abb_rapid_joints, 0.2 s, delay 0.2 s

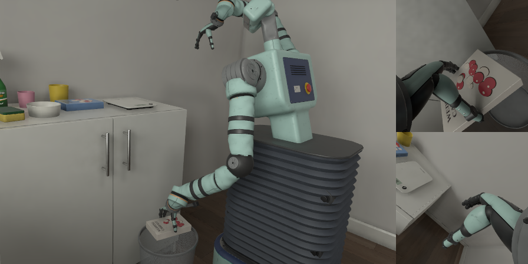R joints 160 45 -91 99 -107 101 -125, 466 35 1093, 0 0 -100, 100 0 0, 81, tips 13 -10 103, 18 89 104, 3 90 105. L joints -4 14 7 76 65 -31 -49, 320 340 351, -1 0 -100, -97 25 1, 81, tips 13 19 99, 18 -98 98, 4 -99 100. Torso joints 101. Camera -470 1090 1039, 64 -73 -25, -73 -68 7
T_ROB_R: MoveAbsJ [159.5,44.8,-90.9,98.9,-107.2,101.3,-125.5], vmax, fine, tool0;
T_ROB_R: g_MoveTo 80.6;
T_ROB_R: Set_thumb [12.6,-10.3,103.3];
T_ROB_R: Set_index [17.8,89.0,104.3];
T_ROB_R: Set_middle [3.4,89.6,105.3];
T_ROB_L: MoveAbsJ [-4.0,14.0,6.5,76.1,64.6,-31.1,-49.2], vmax, fine, tool0;
T_ROB_L: g_MoveTo 80.6;
T_ROB_L: Set_thumb [13.0,18.6,98.9];
T_ROB_L: Set_index [18.1,-98.4,98.4];
T_ROB_L: Set_middle [3.6,-99.2,99.8];
Set_torso [100.8];

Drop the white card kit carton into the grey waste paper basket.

T_ROB_L: MoveAbsJ [-3.7,14.2,6.5,75.7,64.9,-31.0,-49.4], vmax, fine, tool0;
T_ROB_L: Set_thumb [11.8,2.6,103.9];
T_ROB_L: Set_index [17.1,-87.5,102.4];
T_ROB_L: Set_middle [3.6,-94.3,100.8];
